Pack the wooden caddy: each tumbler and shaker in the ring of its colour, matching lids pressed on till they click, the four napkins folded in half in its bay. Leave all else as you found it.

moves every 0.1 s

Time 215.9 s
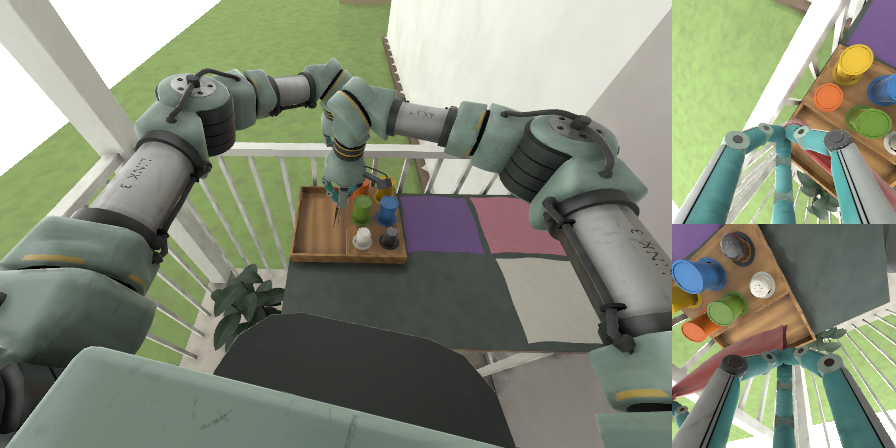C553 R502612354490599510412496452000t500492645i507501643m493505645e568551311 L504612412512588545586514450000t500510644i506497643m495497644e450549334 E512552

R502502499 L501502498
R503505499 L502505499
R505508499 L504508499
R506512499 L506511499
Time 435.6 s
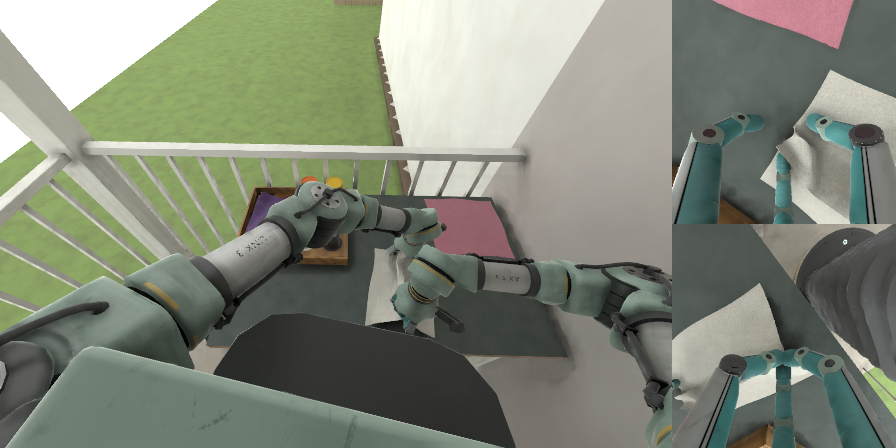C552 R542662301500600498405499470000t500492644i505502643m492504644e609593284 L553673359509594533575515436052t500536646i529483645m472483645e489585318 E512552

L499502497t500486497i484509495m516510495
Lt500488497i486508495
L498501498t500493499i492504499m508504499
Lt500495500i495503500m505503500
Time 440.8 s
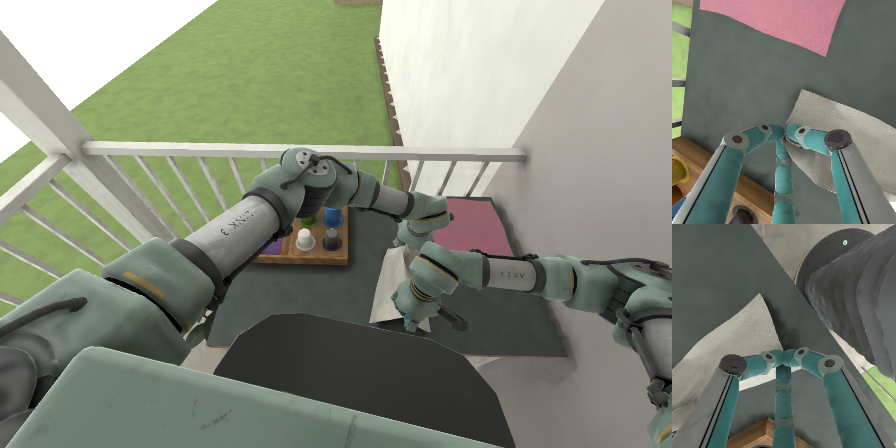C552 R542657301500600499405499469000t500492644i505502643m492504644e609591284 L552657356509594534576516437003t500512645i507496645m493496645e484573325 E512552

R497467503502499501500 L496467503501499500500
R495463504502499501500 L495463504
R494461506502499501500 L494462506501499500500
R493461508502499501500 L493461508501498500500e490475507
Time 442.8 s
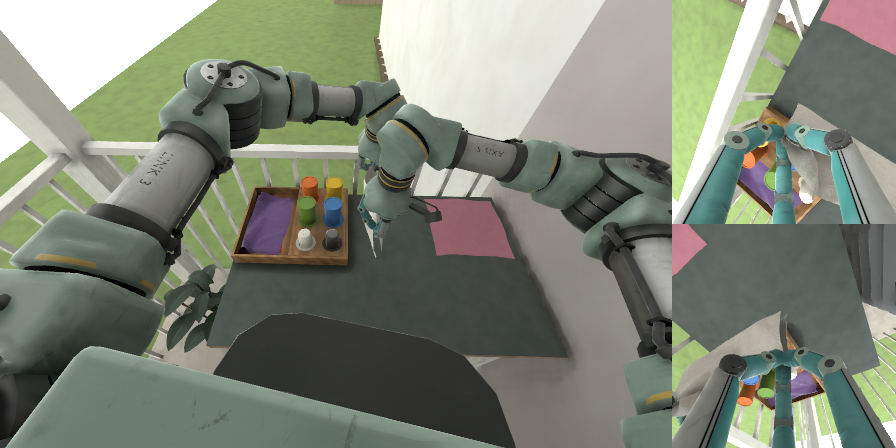C552 R521614335493599507410497456000t500492644i505502643m492504644e590562306 L524615391507591541584517448003t500512645i507496645m493496645e459546334 E512552

R477495529502498502500 L472496529502498498500
R477496529 L472496529502499497500
R477496529501498501500 L472497529501499497500
R477497528 L473497528501499497500
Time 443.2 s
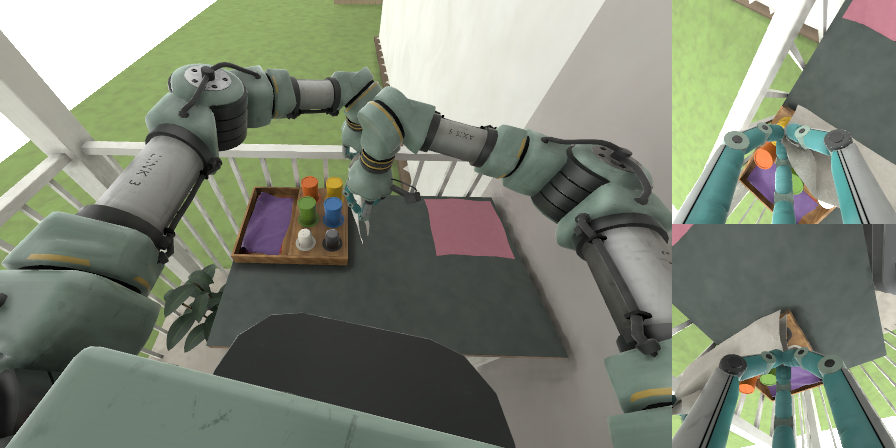C552 R513613345491599508411496454000t500492644i505502643m492504644e580560310 L515614401509590542585515450003t500512645i507496645m493496645e454547335 E512552

R477498527502498501500 L474498527
R480499523 L477498523501499498500
R484499519 L481499519501499498500
R489499513 L487500512
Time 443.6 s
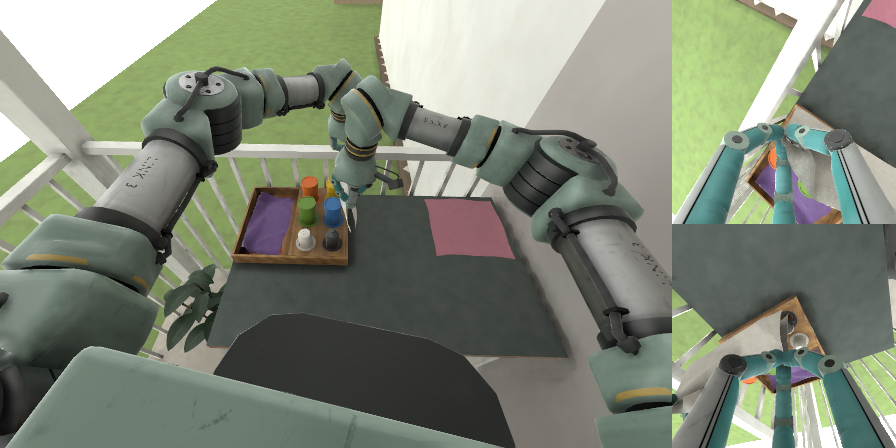C552 R505612355490599509412496452000t500492644i505502643m492504644e571559312 L506614411511590543586513451003t500512645i507496645m493496645e451549335 E512552

R493500508501499500500 L492500507
L496499503
hold
hold
hold
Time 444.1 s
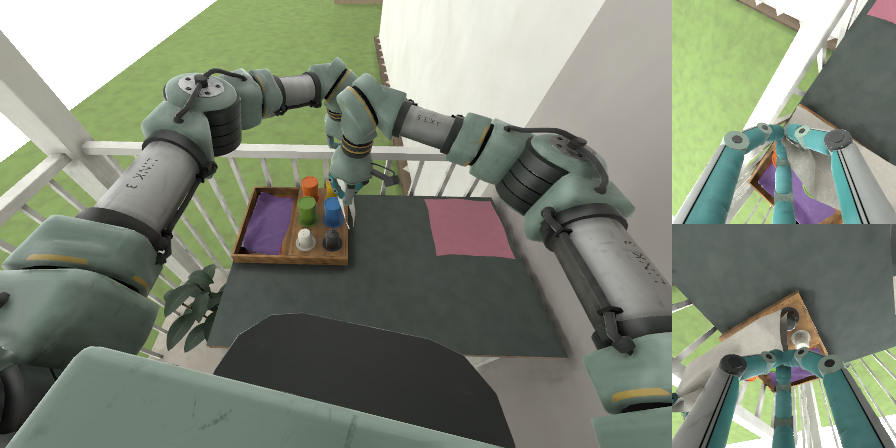C552 R504613356490599510413496451000t500492644i505502643m492504644e568559313 L504614412511590543586512451003t500512645i507496645m493496645e451550335 E512552

hold
hold
L501500498
hold
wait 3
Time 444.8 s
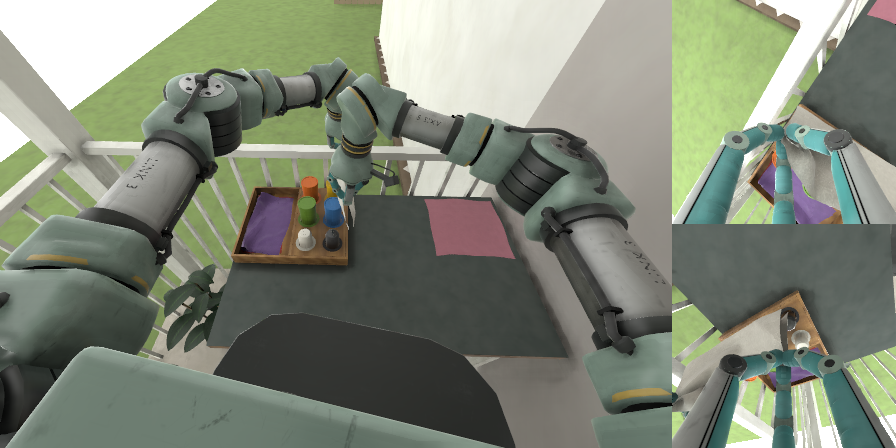C552 R504613356490599510413496451000t500492644i505502643m492504644e568559313 L504614412511590543586513451003t500512645i507496645m493496645e451550335 E512552

B500501500
B498509500
B495521499
L496499498500500499500 B492534498
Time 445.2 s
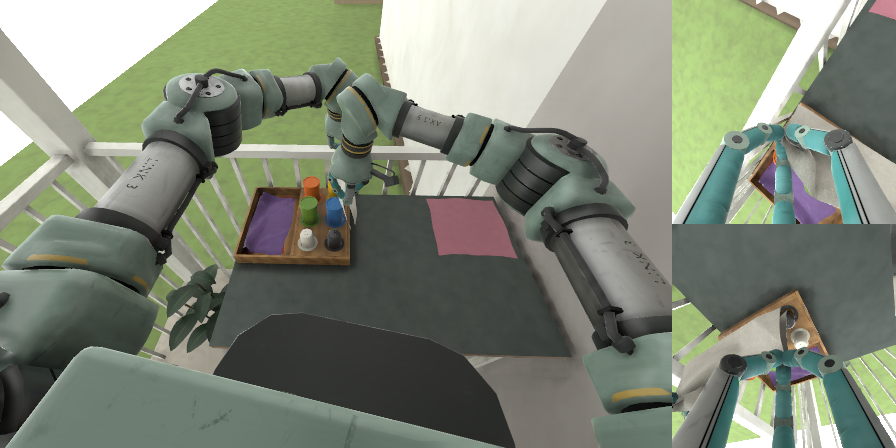C552 R502613356490599510413496452000t500492644i505502643m492504644e565559312 L503614412511590543586513451003t500512645i507496645m493496645e447550335 E511552

B490544499
L495499499 B489551499
B488555498
B487555498
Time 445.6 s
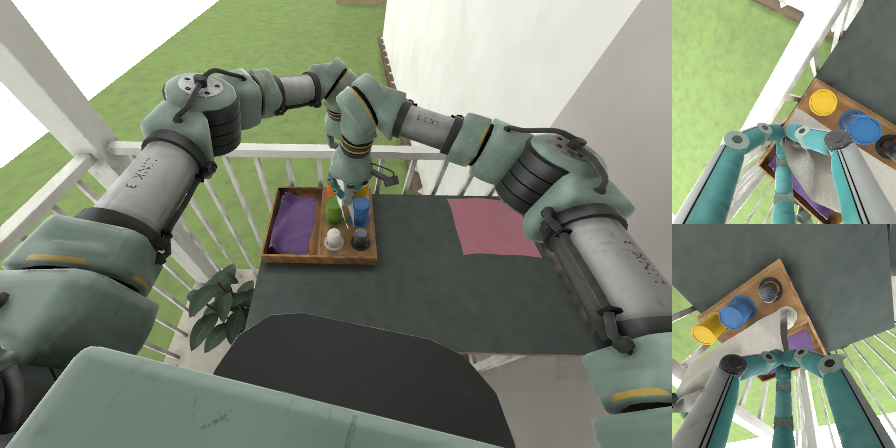C551 R501609360490599510412496452000t500492644i505502643m492504644e565556316 L502610416512589543586512451003t500512645i507496645m493496645e448547340 E512552

B488552498
B490545499
B492536499
R503500499 B494525500
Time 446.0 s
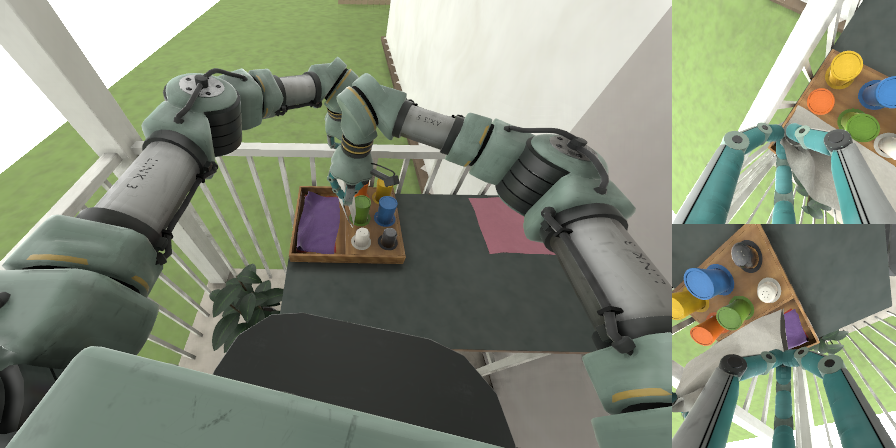C553 R504611355491599510412497452000t500492644i505502643m492504644e570558311 L506612411512589543586512451003t500512645i507496645m493496645e452549334 E512552

B497512500
hold
hold
hold
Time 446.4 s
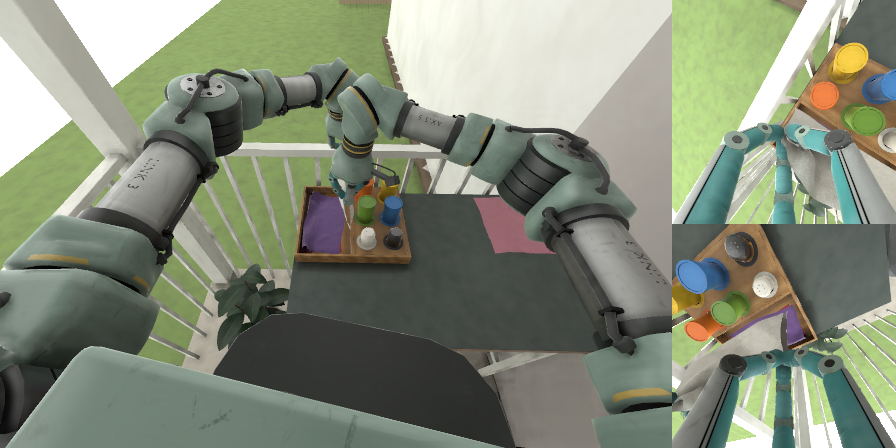C553 R509611357490599510412496452000t500492644i505502643m492504644e574558313 L511612413512590543586512451003t500512645i507496645m493496645e457549336 E512552

hold
hold
hold
hold
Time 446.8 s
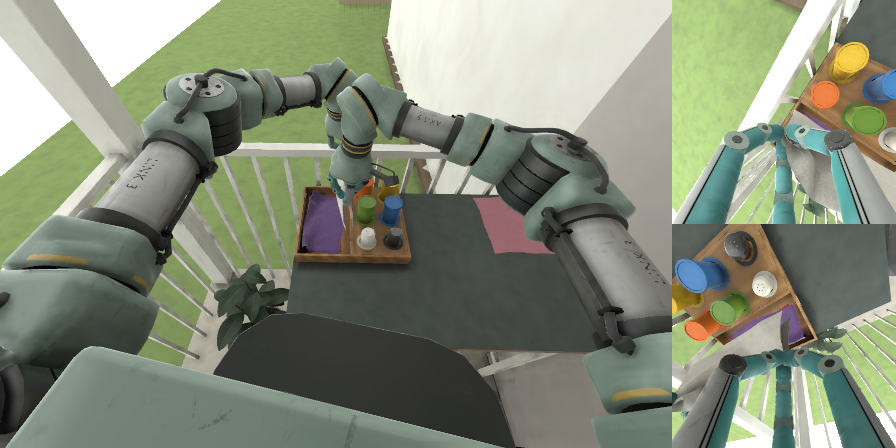C553 R509611357490599510412496452000t500492644i505502643m492504644e574557313 L510612413512590543586512451003t500512645i507496645m493496645e456549336 E512552

hold
hold
hold
hold
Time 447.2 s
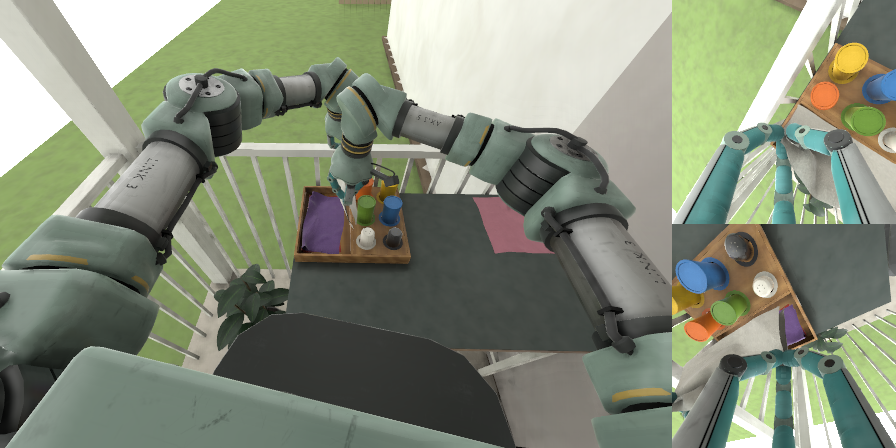C552 R506606360490599510413496451000t500492644i505502643m492504644e571552316 L507607415512590543587512451003t500512645i507496645m493496645e453543338 E512552

hold
hold
hold
hold
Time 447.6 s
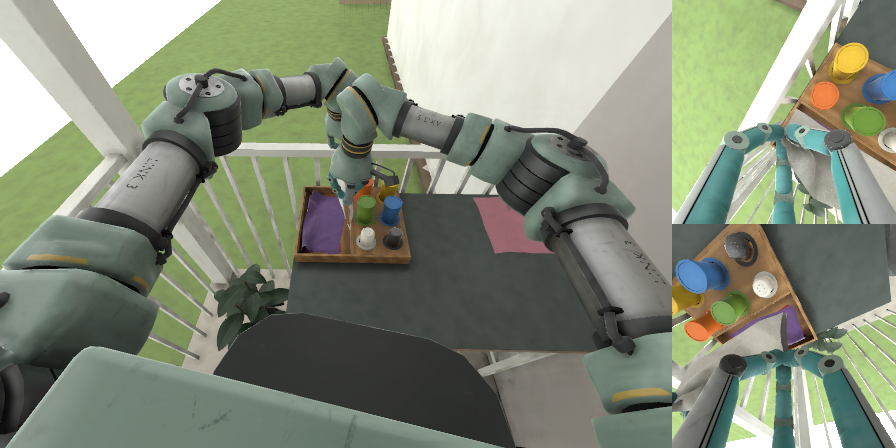C553 R509611357490599510412496452000t500492644i505502643m492504644e573557313 L510612413512590543586512451003t500512645i507496645m493496645e456549336 E512552

hold
hold
hold
hold
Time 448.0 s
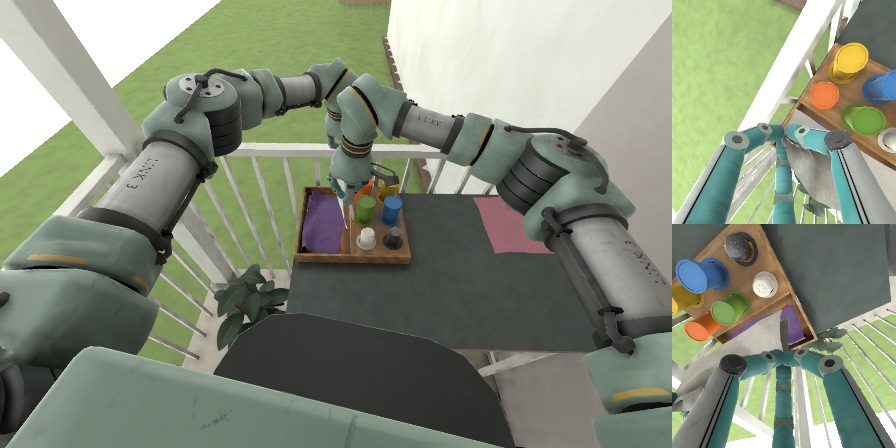C553 R509611357490599510412496452000t500492644i505502643m492504644e573557313 L510612413512590543586512451003t500512645i507496645m493496645e456549336 E512552

hold
hold
hold
hold
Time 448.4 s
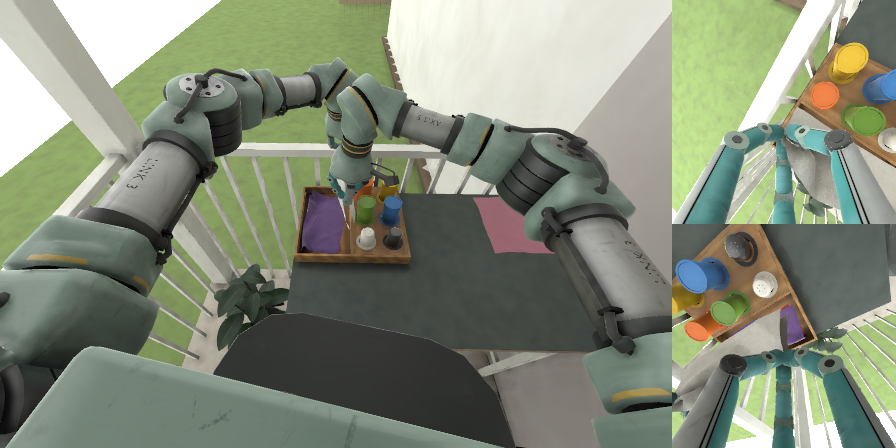C553 R509611357490599510412496452000t500492644i505502643m492504644e573557313 L510612413512590543586512451003t500512645i507496645m493496645e456549336 E512552

hold
hold
hold
hold
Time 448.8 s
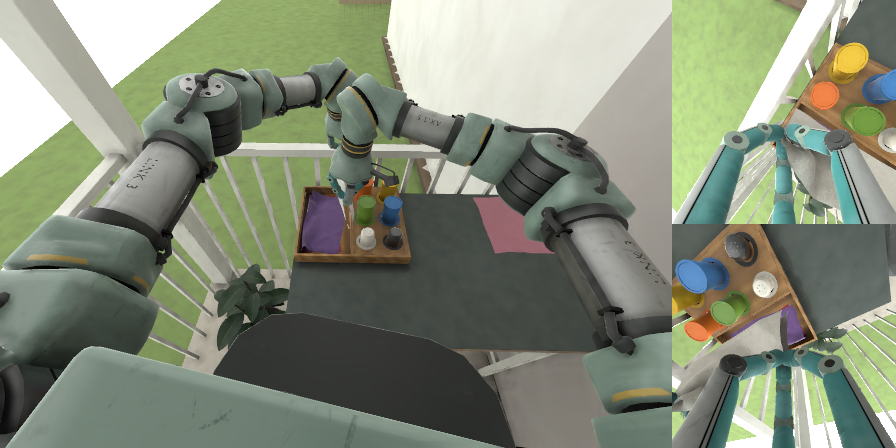C553 R509611357490599510412496452000t500492644i505502643m492504644e573557313 L510612413512590543586512451003t500512645i507496645m493496645e456549336 E512552

hold
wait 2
R499501499 L499501499
R499502499 L499503499
R498505499 L498507499
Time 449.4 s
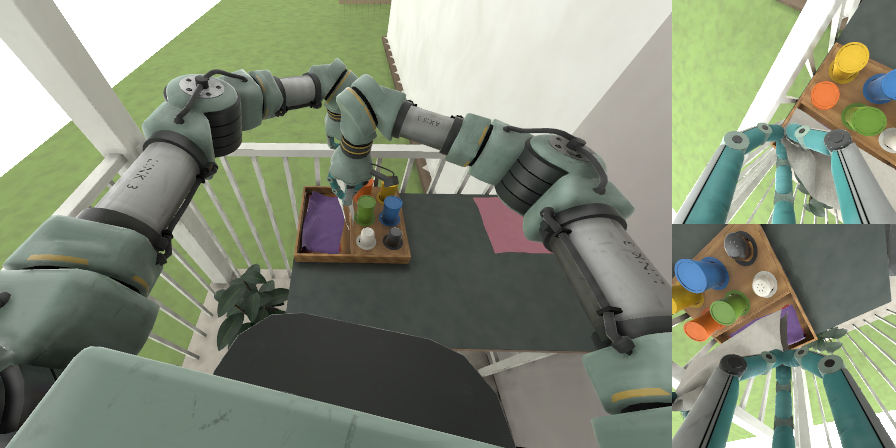C553 R509611357490599510412496452000t500492644i505502643m492504644e573558313 L510613413512590543586512451003t500512645i507496645m493496645e456549336 E512552

R497508499 L497511499
R496511499 L496515499
R495513499 L495518499
R495515499 L495520499500500499500
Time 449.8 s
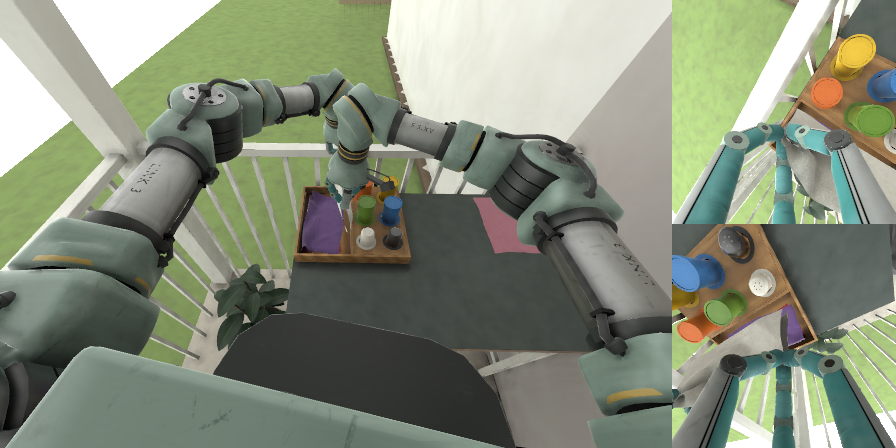C553 R507615357490599510412496452000t500492644i505502643m492504644e572560313 L509617413512590543586512451003t500512645i507496645m493496645e455552336 E512552

R495516499 L495521499
R495516499 L495522498
R495517499 L496522498500501499500
R496517499 L496522498
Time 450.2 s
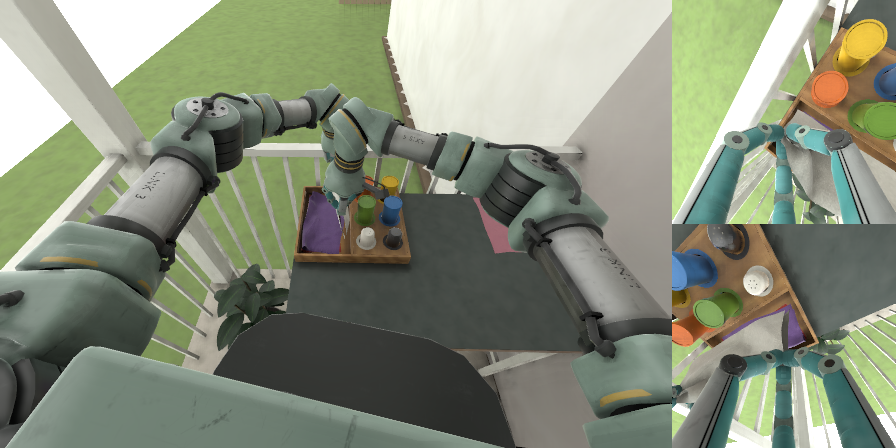C553 R506620357490599510412496452000t500492644i505502643m492504644e570563313 L507625413513589543586511450003t500512645i507496645m493496645e454557336 E512552

R496517499 L497522499501501498500
R497517500 L497522499
R497517500 L497523498501500498500
R498517500 L497522498500500498500
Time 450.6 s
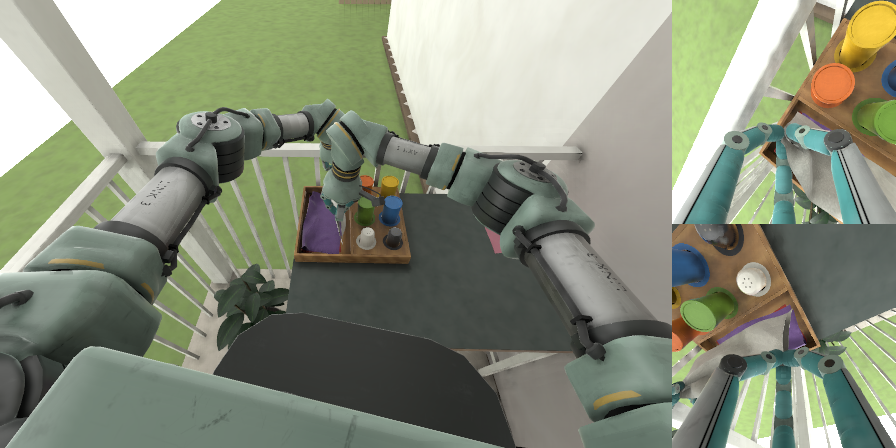C553 R504627357490599510412496452000t500492644i505502643m492504644e568567312 L506634413515589543586509450003t500512645i507496645m493496645e453562336 E512552

R498517499 L497522498
R498518499 L498522499500500498500
R498518499 L499523498500501498500
R498518499 L499522498501501498500
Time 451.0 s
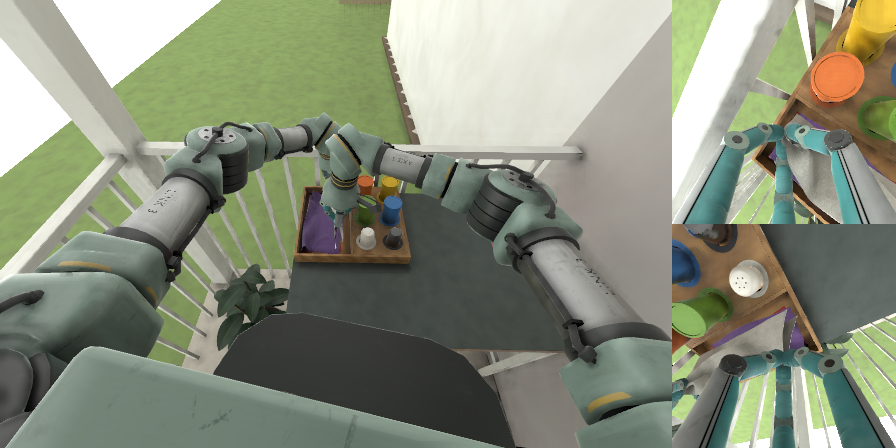C553 R504633357490599510412496452000t500492644i505502643m492504644e567571312 L506641413518589543586507449003t500512645i507496645m493496645e454567335 E512552

R499517499 L499521498501501498500
R499515499 L498518498501500498500
R500512499 L498515498
R500509499 L499510498500500499500
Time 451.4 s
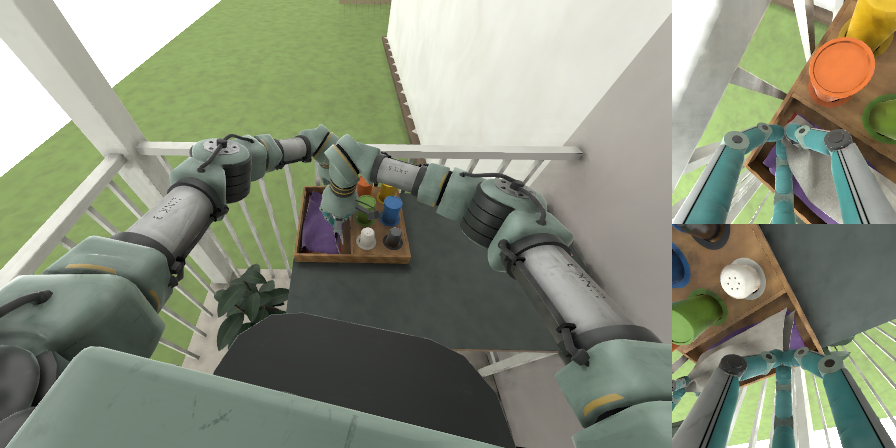C553 R503638358490599510412496452000t500492644i505502643m492504644e566575311 L505647413520588543586506449003t500512645i507496645m493496645e454572334 E512552

R500506499 L500507498
hold
hold
hold
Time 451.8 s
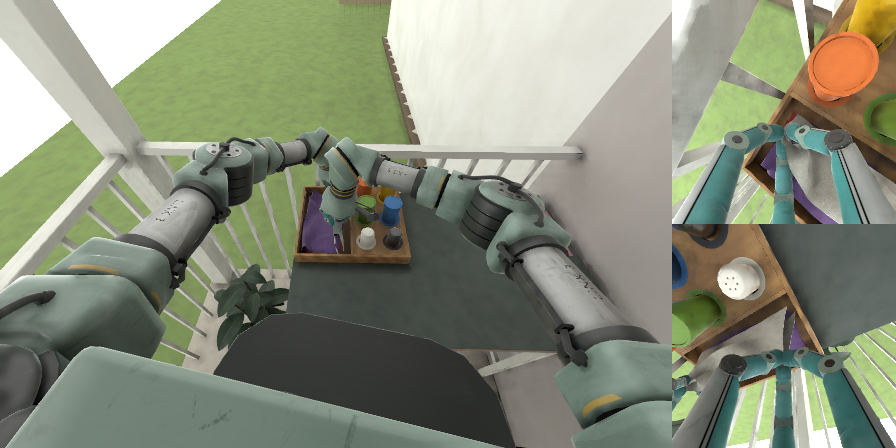C553 R503639358490599510412496452000t500492644i505502643m492504644e566576311 L505649413520588543586505449003t500512645i507496645m493496645e454574333 E512552

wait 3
R501501499 L500500499
R501502499
R502504500 L500502500500500499500
R502507500 L500503501
R502509501 L499505501
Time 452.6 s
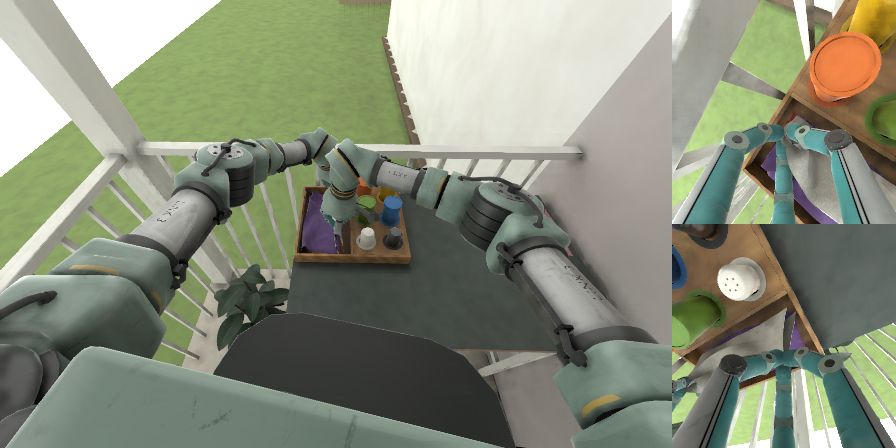C553 R503640358490599510412496452000t500492644i505502643m492504644e566576310 L505649413520588543586505449003t500512645i507496645m493496645e455574333 E512552

R501512501 L499506501500501499500
R499512500 L498508500
R498513499 L498509499500500498500
R495513499 L496509499
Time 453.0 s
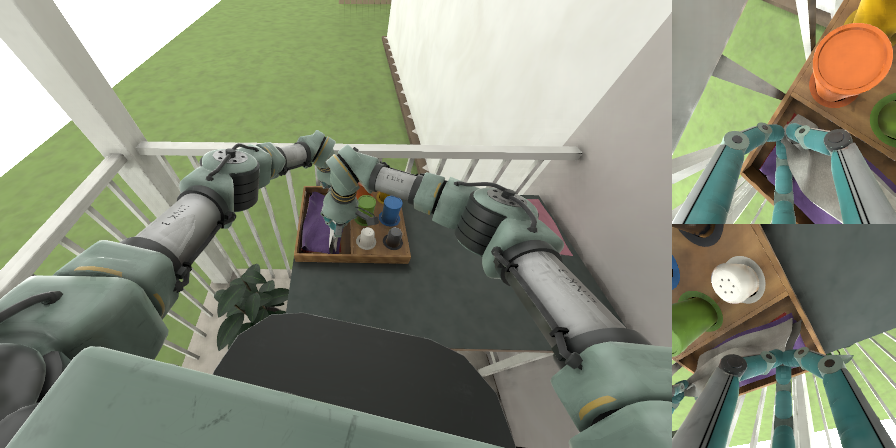C553 R504644358490599510412496452000t500492644i505502643m492504644e565579310 L505652414522588542585504448003t500512645i507496645m493496645e457577333 E512552

R493513499 L495509499500500498500
R491512499 L493509499
R491511499 L493509499
R491511499 L493507499501501499500
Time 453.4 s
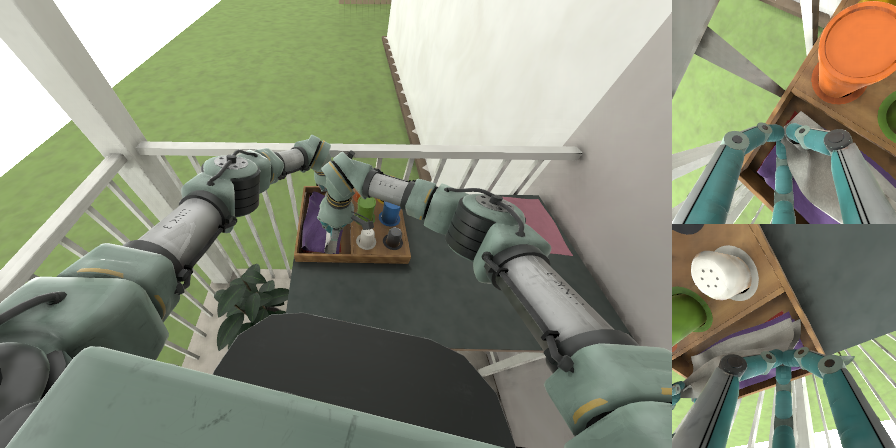C553 R501649358490599510412496452000t500492644i505502643m492504644e561581309 L503655414523588542586502448003t500512645i507496645m493496645e456579332 E512552

R490511499 L493506498
R489510499 L493506498500500498500
R489509499 L493506498500500498500
R489509499 L493505499500500498500
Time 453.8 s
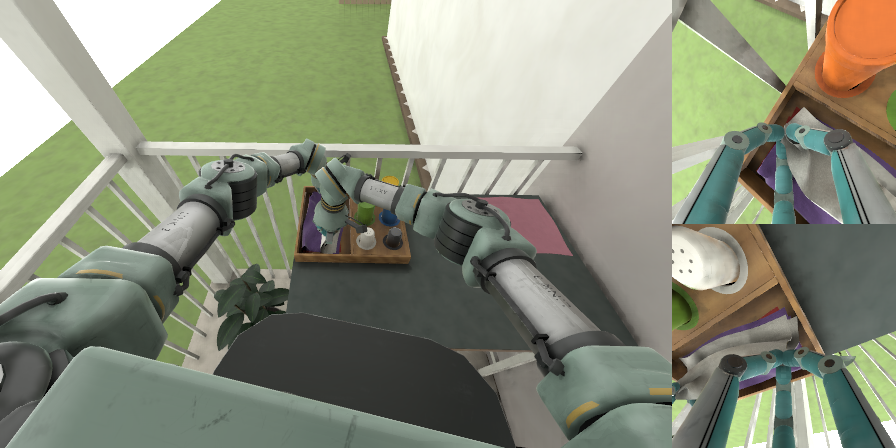C553 R497653359490599510412496452000t500492644i505502643m492504644e556583309 L501658414525587542585500448003t500512645i507496645m493496645e455581331 E512552

R489509499 L493504499
R488509499 L493504498500501499500
R488509499 L492505498
R489508499 L491505498499500499500
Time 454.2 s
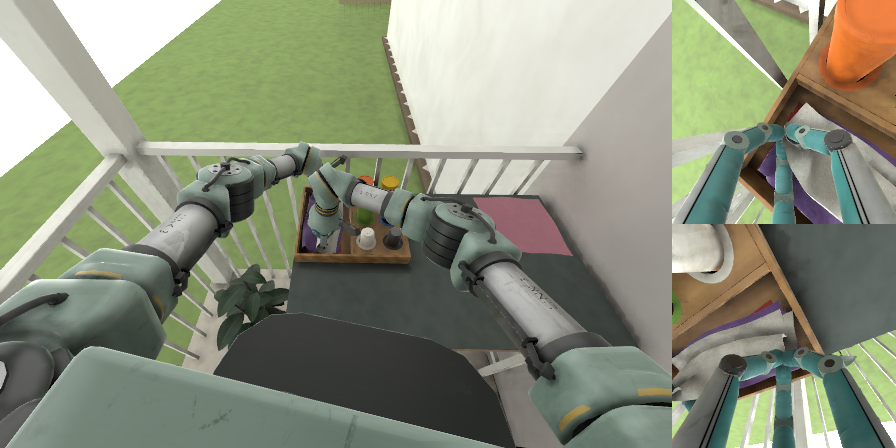C553 R493656359490599510412496452000t500492644i505502643m492504644e551585308 L498660415527587542585499447003t500512645i507496645m493496645e453583331 E512552

R488508499 L492504498499500499500
R488507499 L492504498
R488507499 L492504498
R488507499 L492504498
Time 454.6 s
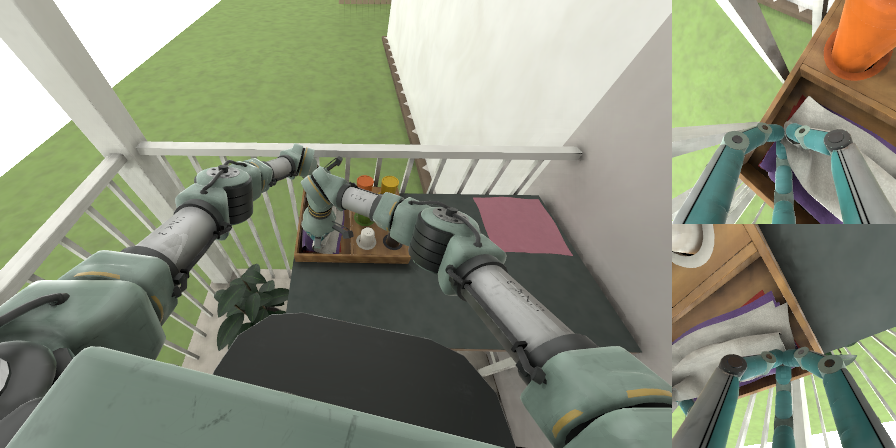C553 R489659359490599510412496452000t500492644i505502643m492504644e546586307 L495661415528587541585498447003t500512645i507496645m493496645e452584330 E512552

R488507499 L492503498
R490505499 L493502498
R492504499 L494502499
R495502499 L496501498
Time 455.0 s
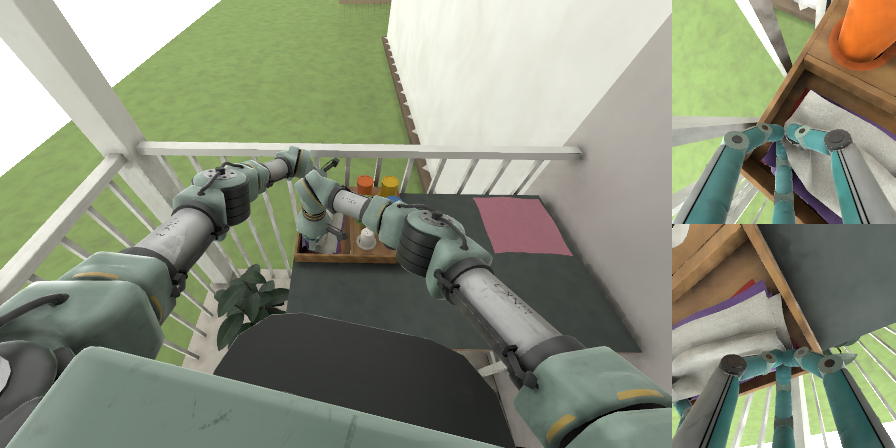C553 R485661359490599510412496452000t500492644i505502643m492504644e540587306 L493663415528587541585498447003t500512645i507496645m493496645e451585330 E512552

R496501499
L499499498
R500500499
hold
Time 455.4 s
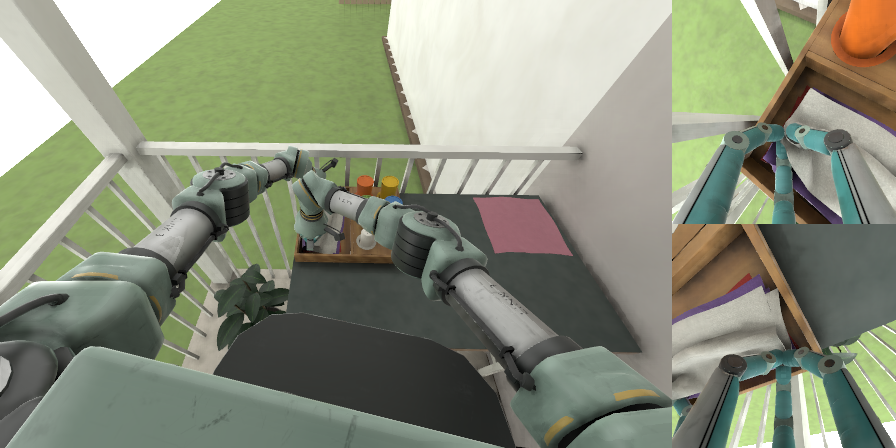C553 R484661359490599510412496452000t500492644i505502643m492504644e539587305 L492663415528587541585498447003t500512645i507496645m493496645e451585330 E512552

hold
R499500499 L499499498
R497500499 L498500498
R495500499 L496500498
R494500499 L495500498
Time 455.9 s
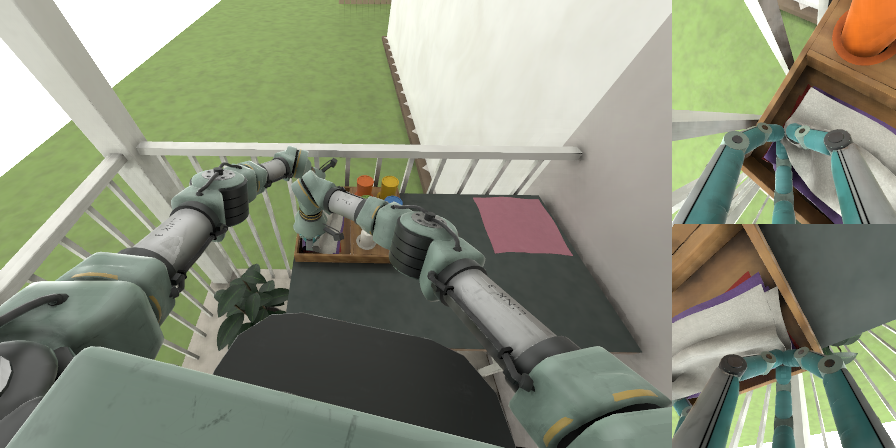C553 R483662359490599510412496452000t500492644i505502643m492504644e537587305 L491663415528587541585498447003t500512645i507496645m493496645e450585330 E512552

R494500498 L496500498
R495501498 L497500498
Rt500503498i495498497m507496496 Lt500499499i499500499m501501499
R499500499t500495501i504504502m499501501 L499499498t500504501i505497501m495497501
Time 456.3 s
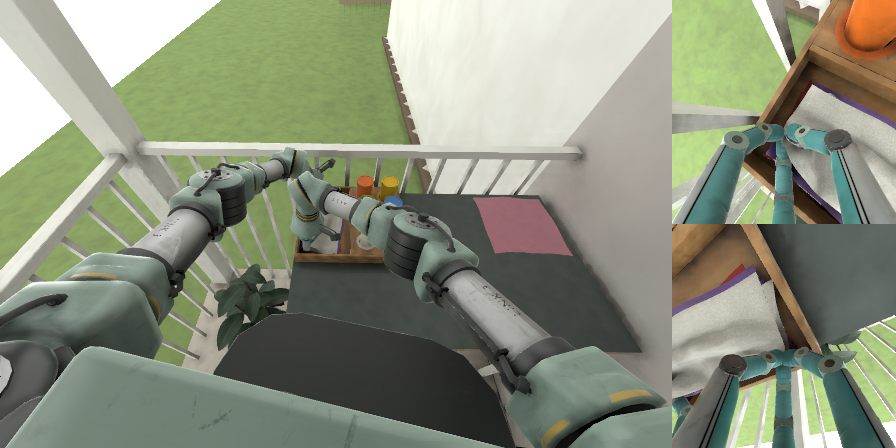C553 R481662359490599510412496452000t500492644i506502643m492504644e535587305 L490663415528587541585498447003t500512645i507496645m493496645e449585330 E512552

Rt500490503i510507504m493505503 Lt500507501i509495502m491495502
Rt500489503i511508504m492506503 Lt500507501i509495502m491495502
Rt500492502m492505502
Rt500497500m496502501
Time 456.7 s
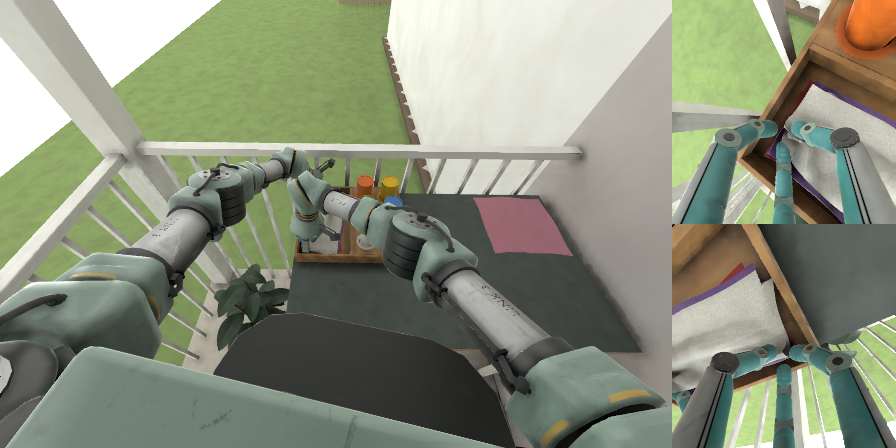C553 R481662359490599510412496452020t500481647i515509646m485509647e535586305 L490663415528587541585498447021t500519646i516491646m484491646e449585330 E512552

Ri501501500 Lm499500500
Rt500498500i502501500m498501500 Lt500502500i502499500m498499500
Rt500498500i502501500
R501499499t500496500i503502500m497502500 L500498498t500504500i504498500m496498500
R501498499i503502500m497502500
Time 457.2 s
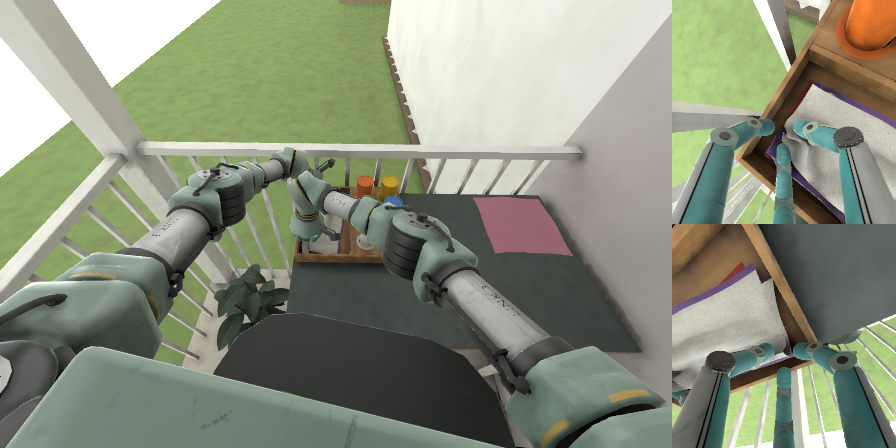C553 R481662359490599510412496452028t500478647i519511647m481511647e535586305 L490663415528587541585498447028t500522646i519489646m481489647e449585330 E512552

R501498498t500497500i503502500m497502500 L500497498t500504500i504498500m496498500
R501498498t500496500i504502500m496502500 L500497498t500504500i503498500m497498500
R502497498 L500496498t500504500i504498500m496498500
R503495498t500496500i504502500m496502500 L500495497t500504500i504498500m496498500
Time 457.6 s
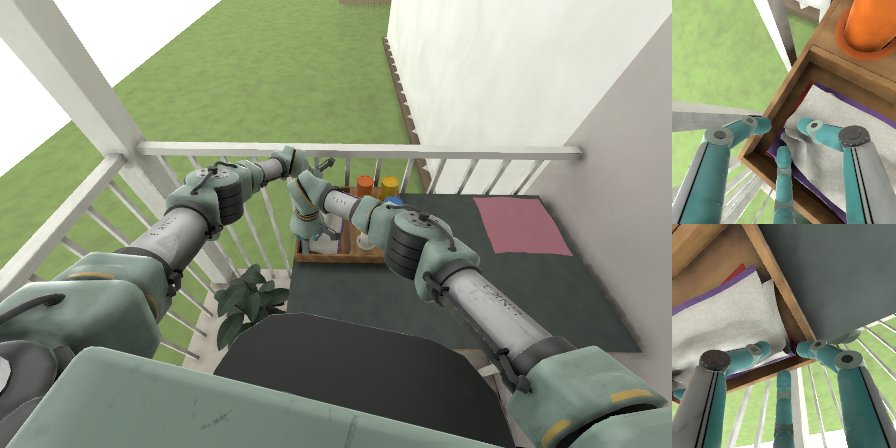C553 R481661359490599510412496452036t500474647i522513647m477513647e535586305 L489662415528587541585498447037t500527646i523487646m477487647e448584330 E512552

R504493497t500497500i503502500 L501494496t500504500i504498500m496498500
R505490497t500496500i504502500m496502500 L501491496i503498500m497498500
R506487497 L501487495t500502500
R508483496i502501500 L500482494
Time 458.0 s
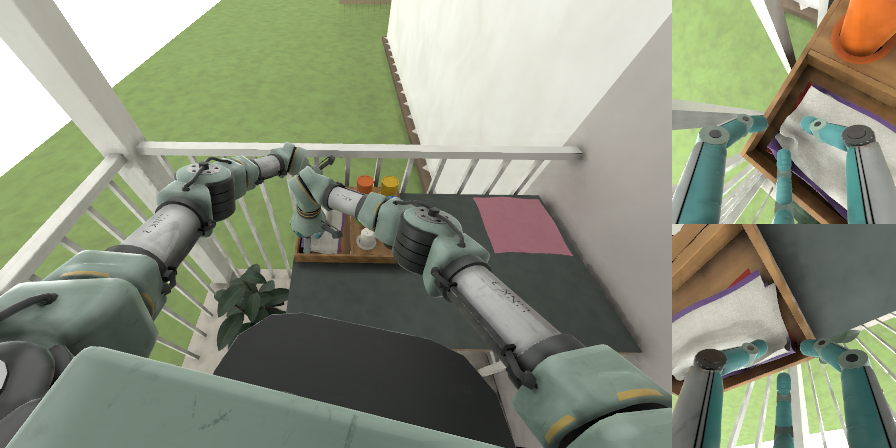C553 R483657358490599510412496452045t500469647i526515647m474515647e539585306 L490659414528587541585498447045t500530646i526485646m474485647e444582331 E512552

R510480495 L500479493
R511479494 L500478492
R510479494 L501478493
R508483495 L501482494
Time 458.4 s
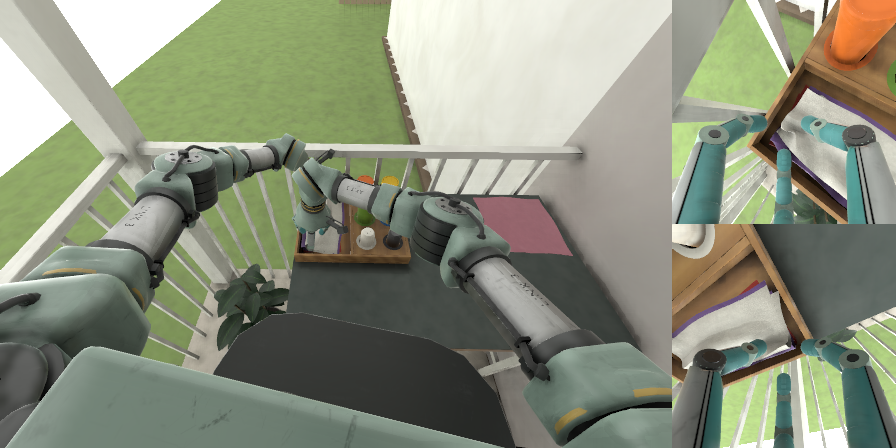C553 R486650357490599510412496452046t500469647i527515647m473515647e547582309 L490652412528587542585498447045t500531646i527485647m473485647e438577332 E512552

R507486496 L501486495
L500492496
R503496498
hold
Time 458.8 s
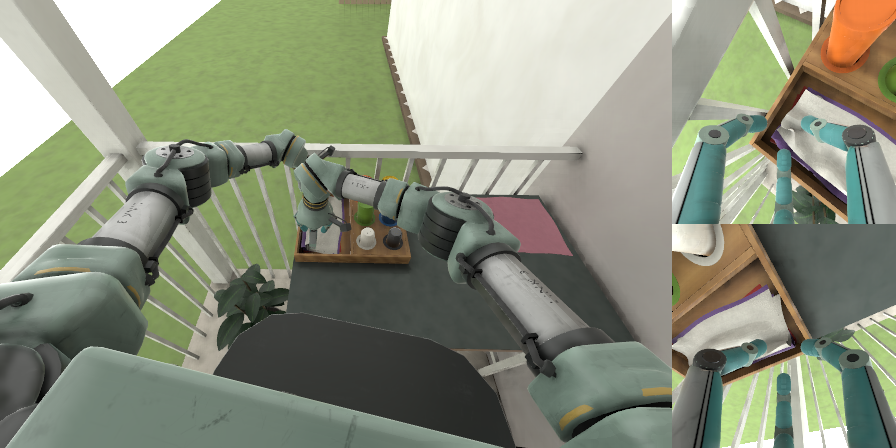C553 R487648356490599510412496452046t500469647i527515647m473515647e550580310 L489649411528587541585498447045t500531646i527485647m473485647e435574332 E512552

hold
hold
R503498498 L500498497
R507495497t500496500i503502500m497502500 L499496496
R515490496t500488500i510506500m490506500 L498493492
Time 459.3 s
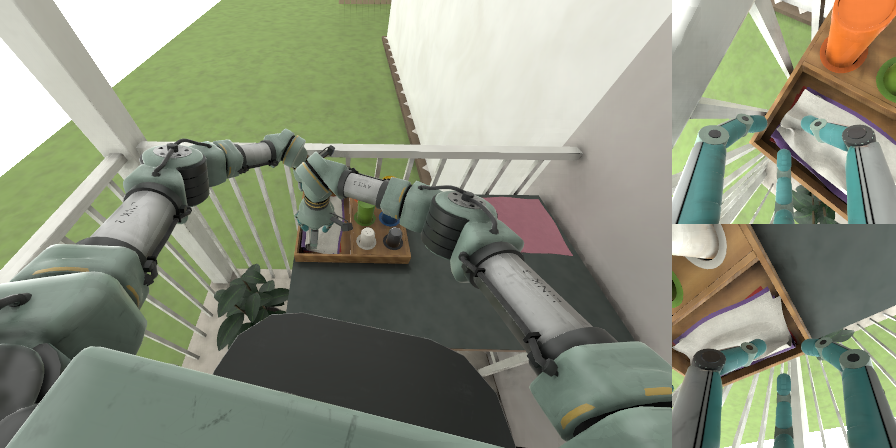C553 R489647356490599510412496452049t500467647i528516647m472516647e551580310 L489648410528587541585498447045t500531646i527485647m473485647e435574332 E512552

R522485494t500480500i517510500m483510500 L497490489
R531480492t500475500i522513500m478513500 L495488483
R538476491t500473500i524514500m476514500 L494485479t500505500i504498500m496498500
R544476492t500475499i525514499m475514499e547490499 L491484473t500513500i511493500m489493500
